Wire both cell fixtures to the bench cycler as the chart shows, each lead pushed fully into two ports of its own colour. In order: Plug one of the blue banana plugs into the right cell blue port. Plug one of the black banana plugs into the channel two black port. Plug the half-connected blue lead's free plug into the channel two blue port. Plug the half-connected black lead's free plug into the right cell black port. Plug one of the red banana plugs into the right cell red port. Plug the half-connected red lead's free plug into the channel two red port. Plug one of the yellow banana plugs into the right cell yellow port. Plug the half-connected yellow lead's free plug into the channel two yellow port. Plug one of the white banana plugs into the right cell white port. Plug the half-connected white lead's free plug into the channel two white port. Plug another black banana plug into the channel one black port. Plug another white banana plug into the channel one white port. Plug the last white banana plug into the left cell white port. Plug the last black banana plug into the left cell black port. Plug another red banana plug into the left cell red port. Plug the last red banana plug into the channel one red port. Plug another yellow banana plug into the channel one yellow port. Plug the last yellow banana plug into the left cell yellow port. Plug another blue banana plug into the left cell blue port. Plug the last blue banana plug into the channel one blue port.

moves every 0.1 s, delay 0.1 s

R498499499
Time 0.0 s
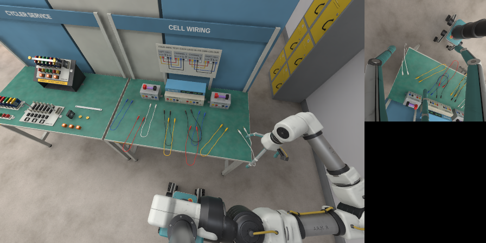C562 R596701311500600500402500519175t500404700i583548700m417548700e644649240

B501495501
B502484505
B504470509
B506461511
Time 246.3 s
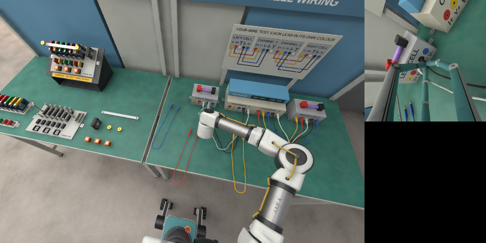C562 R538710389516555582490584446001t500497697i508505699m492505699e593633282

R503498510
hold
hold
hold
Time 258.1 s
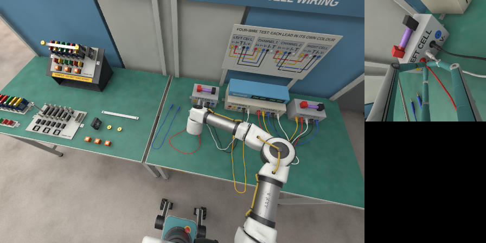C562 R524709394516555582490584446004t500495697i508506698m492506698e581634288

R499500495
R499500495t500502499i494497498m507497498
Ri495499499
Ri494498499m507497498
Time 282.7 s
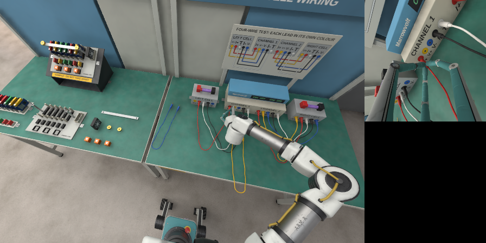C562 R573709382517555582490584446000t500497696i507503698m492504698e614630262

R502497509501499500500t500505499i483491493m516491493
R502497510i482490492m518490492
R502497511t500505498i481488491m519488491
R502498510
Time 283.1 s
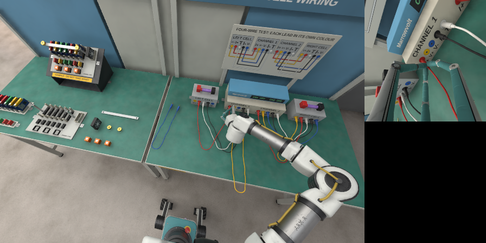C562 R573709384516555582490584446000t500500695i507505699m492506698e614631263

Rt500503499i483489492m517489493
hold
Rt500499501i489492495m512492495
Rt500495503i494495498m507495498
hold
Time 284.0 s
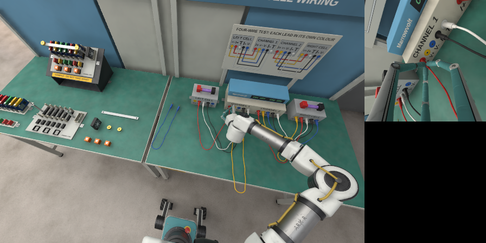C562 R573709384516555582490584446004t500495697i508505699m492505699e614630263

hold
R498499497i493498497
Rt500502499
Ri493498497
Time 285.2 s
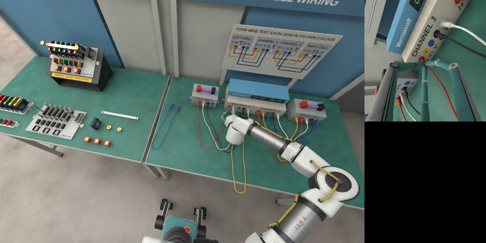C562 R573710382516554582490584447007t500489699i509504698m491504699e614630262

R496479486m496503501
R496476474500501500500m499500500e509489483
R496483461499502500500e512490479
R498493448498503500500e516493474
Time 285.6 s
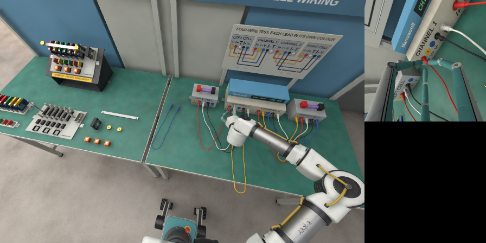C562 R572704377516554582490584447019t500485699i514508699m486508699e616628259

R498502440497503500500e519500472
R499504436498503501500e521502470
R498506435498504501500
R498507437498504500500
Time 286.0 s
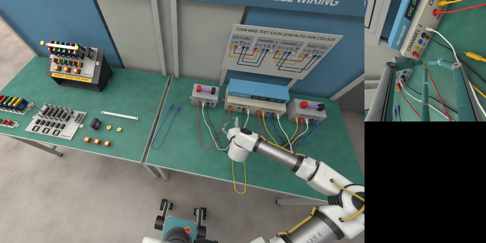C562 R572704356519556581487583445018t500485699i514508699m486508699e622626249

R498508438497504500500e515507475
R498514445e513508479
R499521455498502500500
R498522469
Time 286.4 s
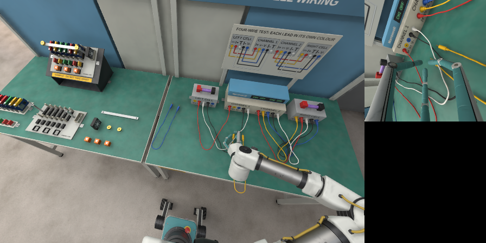C562 R572708337521558579485581444018t500485699i514508699m486508699e627629241

R499515484
hold
hold
hold
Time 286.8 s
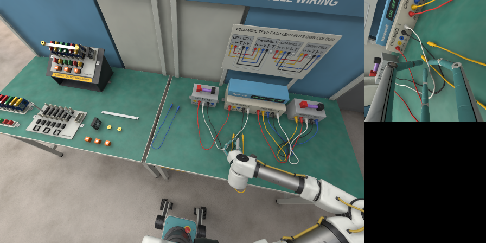C562 R573714331522559578485581443018t500485699i514508699m486508699e629632240

hold
R502498511492500502500t500505500i496498500m504498500
R506497522485500504500
R509495532479499506500i496498500m504498500e493483504
R509496533478499507500t500503499i497498499m504498499e491484509
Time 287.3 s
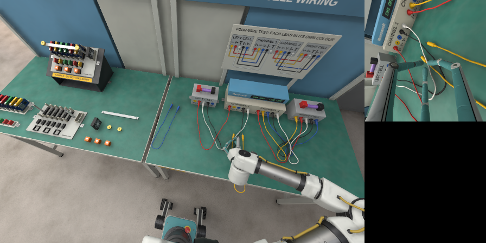C562 R574714334521564573483576438011t500489699i511506699m489506699e628630240

R508497531480499507500t500509497i490494496m511494496
R506499527483499506500t500499500i500500501m500500501
R503504517489499504500m497502502
R500508508494498502500
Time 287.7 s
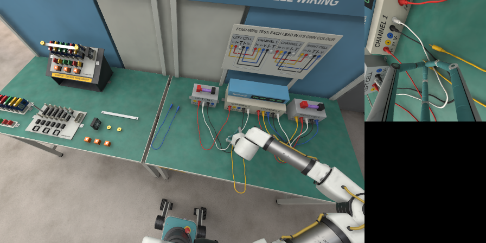C562 R576714343516582555479558421001t500493698i506504698m494503698e625625244

R494507503498494501500t500499501i501500500
R488503504500490500500
R484500506501486500500
R482499507501485500500
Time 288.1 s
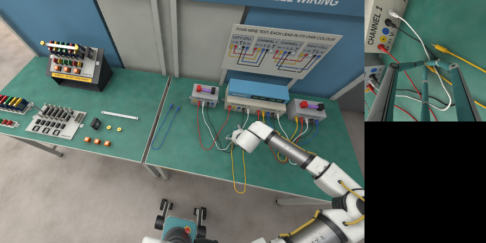C562 R575717345511585552483553417008t500490700i509504700m492505700e624626246

R483499507500484500500i499501500e501504501
R483499507500484500500e500504502
R482499507500484500500e500505503
R483499507500485500500i499501500e501505502
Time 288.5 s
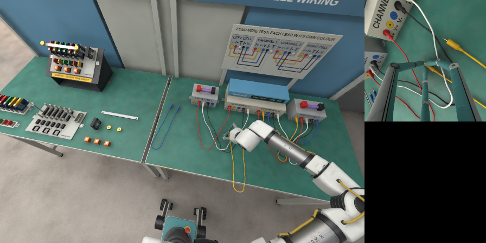C562 R569717348502585553498553415008t500490700i509505700m491505700e624627247

R488499504500489500500e501505501
hold
R497499500i499501500
hold
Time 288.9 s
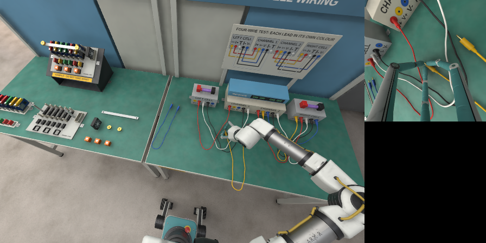C562 R564718351494585552510553416008t500490700i509505700m491505700e624629249

Ri499500500
hold
hold
R499493498501500500500t500495500i505502500m496503500
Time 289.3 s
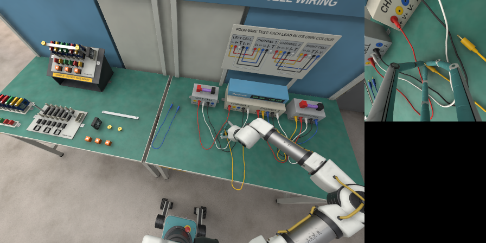C562 R564718351494585552510553416008t500490700i509505700m491505700e624629249

R499488495502500500500i506503500m495503499
R500488487508500501500
R501493478514500501500i501501500
R502499471519500502500
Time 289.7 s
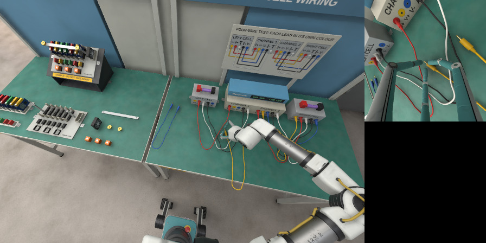C562 R564715350494583555510555417018t500485700i514508700m487508699e625629246

R502500469521500502500m500500501
R501501469521500503500
R500500471520500502500
R499500479514500502500
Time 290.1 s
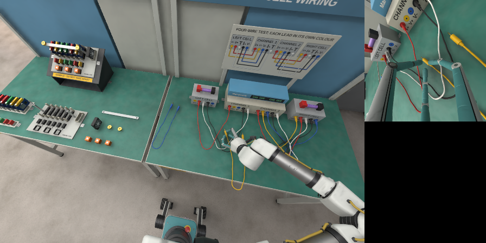C562 R565715342492568573509573432019t500485700i514508700m486508700e633636232

R499499489
hold
R499499499
hold
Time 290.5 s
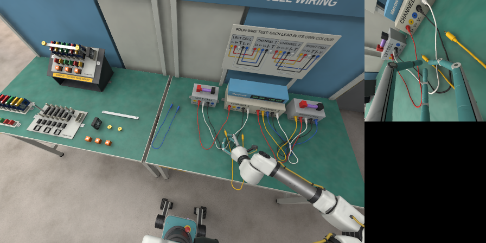C562 R565714337490559580507581442019t500485700i514508700m486508700e636642224

R499499500
R500504506500498499500e499497504
R500508513500497499500
R501511517500496500500
R500511516500496500500
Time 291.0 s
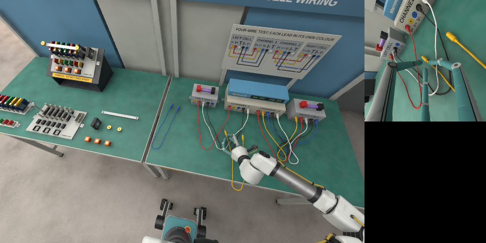C562 R565715338489559580508581442019t500485700i514508700m486508700e635640224

R500510510
R499509506
R499505503
Rm500501500
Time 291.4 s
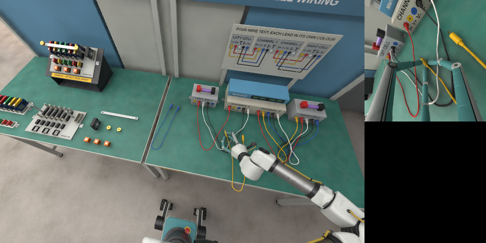C562 R565718342487559580510581442018t500485700i513507699m486507700e634640227

hold
R499501500m500503500
hold
Rt500504500i498501501m503501501
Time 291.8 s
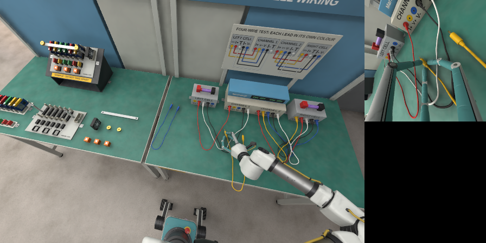C562 R565718342486559580510581442016t500485700i513506699m487506699e634640228

Rt500505500i496500501m504500501
Rt500501499i499501500m501502500
Rt500504499i495499499m504499499
Rt500501500i498501500m502501500
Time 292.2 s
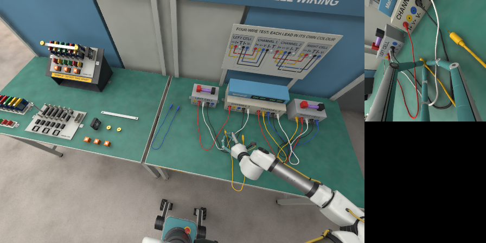C562 R565718342487559580510581442010t500488699i510504699m489504699e634640228

Rm502501501
Rt500501500i498501500m502501500
Rt500503499i496499499m504500499
hold
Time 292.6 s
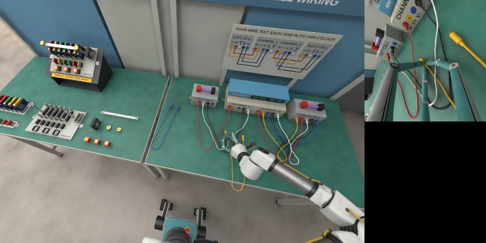C562 R565719342487559580510581442007t500490699i509504699m491504699e634640228

hold
Ri497500499m503500499
R499498500
hold
R499496500
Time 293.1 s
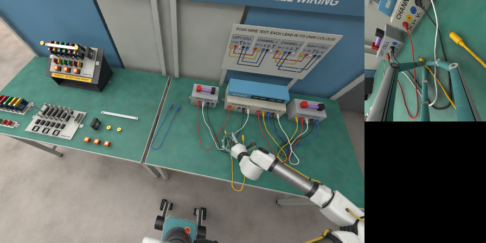C562 R565719342487559580510581442006t500491699i509504699m491504699e634640228

R499496499
R499494499m504499499
R499494500
R501495504
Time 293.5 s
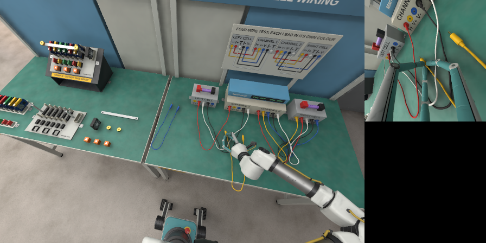C562 R565717342487559580510581442006t500492699i509504699m491504699e634640227

R504497508
R506498511e500505501
R506499512m503499499e500506502
R507498512
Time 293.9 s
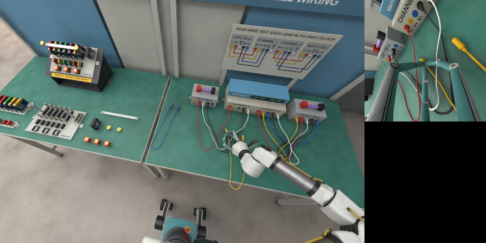C562 R567717345487559580510581442006t500492699i509504699m491504699e634640228

R506498511501500500500
R504494508505500501500
R502490503509500502500
R500488498515500502500
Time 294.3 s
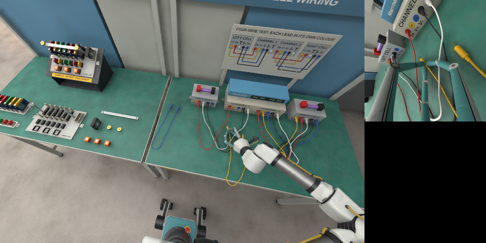C562 R569716350486557581510582444006t500492699i509504699m491504699e634642229

R499487497518500503500
R499490497514500502500
hold
R499496499503500500500
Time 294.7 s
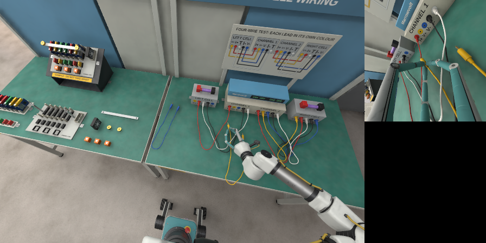C562 R569712350485542590507591459006t500492699i509504699m491504699e636649223

hold
hold
hold
R501492511499507500500
R504486524498515500500e492491533
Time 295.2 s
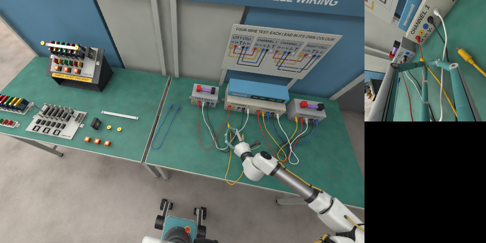C562 R569712350485541590507591460006t500492699i509504699m491504699e637650222

R506482534498521500500e485486550
R507481537496522500500e481485553
R507481538492520500500e478482552
R508482539488517501500e476479548
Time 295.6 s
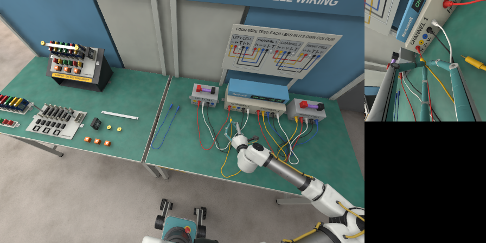C562 R572707359502543590499590457006t500492699i509504699m491504699e632646236

R506491535489512501500e479484539
R505502529e484493528
R504511521497503500500
R504516517
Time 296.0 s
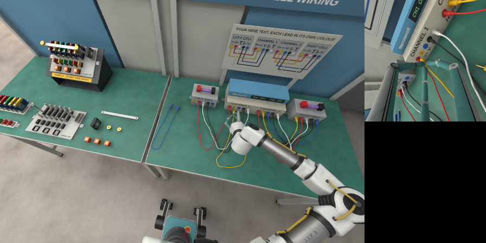C562 R576705371515553583490585448006t500492699i509504699m491504699e625640249

R502512511
hold
R499501500
hold
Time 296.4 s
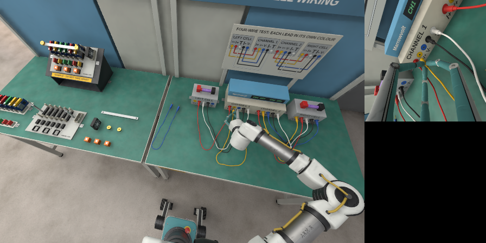C562 R577709375516554582490584447006t500492699i509504699m491504699e623641253

hold
R502499500500499500500
R504500501
R505500503500499500500
